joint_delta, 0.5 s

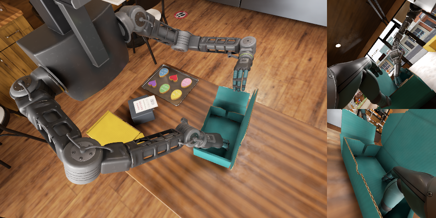R joints 86 12 -115 81 63 -31 42, 562 88 16, 1 1 -100, 68 73 1, 96, tips 15 -12 123, 21 104 125, 4 107 125, -13 107 121. L joints 13 41 6 82 121 -81 -88, 532 335 154, 34 -66 -67, -9 68 -73, 69, tips 15 -5 125, 21 -88 126, 4 -89 125, -13 -89 122. Torso joints 324. Base. Camera 698 -240 839, -45 36 -82, 77 63 -14

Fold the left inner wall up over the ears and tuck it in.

R497487489482547485467500t500500500i500501500m500496502r500500500 L477493496424500471504488t500493500i500503500m500503500r500502500 T499 B500500500
